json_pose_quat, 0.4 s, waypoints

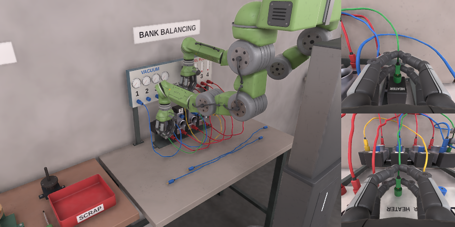R 638 -11 1057, -1 0 -100, -4 100 0, 0, tips 18 -4 147, 18 8 147, -18 12 146, -18 -11 146. L 543 223 895, 0 0 -100, 0 100 0, 0, tips 19 4 147, 18 -5 147, -18 -12 146, -18 11 146. Base. Camera -440 892 1590, 73 -52 -43, -59 -81 -3
{"right": {"position": [0.638, -0.011, 1.057], "rotation": [0.003, 0.020, -1.000, -0.002], "gripper": 0.000, "thumb": [0.018, -0.004, 0.147], "index": [0.018, 0.008, 0.147], "middle": [-0.018, 0.012, 0.146], "ring": [-0.018, -0.011, 0.146]}, "left": {"position": [0.543, 0.223, 0.895], "rotation": [0.002, 0.000, -1.000, -0.001], "gripper": 0.000, "thumb": [0.019, 0.004, 0.147], "index": [0.018, -0.005, 0.147], "middle": [-0.018, -0.012, 0.146], "ring": [-0.018, 0.011, 0.146]}, "base": [0.000, 0.000, 0.000]}

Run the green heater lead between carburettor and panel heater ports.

{"right": {"position": [0.642, -0.010, 1.058], "rotation": [-0.002, 0.018, -1.000, 0.001], "gripper": 0.001, "thumb": [0.018, 0.024, 0.128], "index": [0.018, -0.031, 0.120], "middle": [-0.018, -0.025, 0.122], "ring": [-0.018, 0.025, 0.122]}, "left": {"position": [0.549, 0.222, 0.897], "rotation": [-0.002, 0.004, -1.000, 0.000], "thumb": [0.019, -0.024, 0.128], "index": [0.018, 0.035, 0.118], "middle": [-0.018, 0.026, 0.121], "ring": [-0.018, -0.027, 0.122]}}
